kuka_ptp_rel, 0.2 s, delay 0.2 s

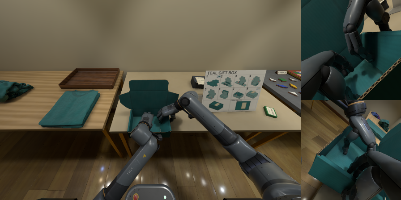R joints 23 39 -28 110 74 -80 -45, 492 -102 827, 1 1 -100, 2 100 1, 39, tips 17 22 123, 26 78 125, 6 79 124, -15 77 121. L joints -7 4 -44 113 -32 -60 37, 483 4 810, 28 -4 -96, -95 16 -29, 58, tips 17 -10 124, 27 -84 125, 6 -84 125, -16 -84 121. Torso joints 623. Base. Head 0 45. Camera 126 1 1381, 71 0 -70, 0 -100 0

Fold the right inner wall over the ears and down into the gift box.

R: PTP_REL {A1 -0.28, A2 -0.07, A3 -0.47, A4 -0.91, A5 -0.35, A6 0.53, A7 -1.17}
R: GRIP(30.1)
R: SET_thumb({thumb_x 0.0, thumb_y 1.5, thumb_z -1.0})
R: SET_index({index_x -0.2, index_y -1.9, index_z -1.0})
R: SET_middle({middle_x 0.0, middle_y -1.3, middle_z 0.0})
R: SET_ring({ring_x 0.3, ring_y 0.8, ring_z 0.0})
L: GRIP(43.4)
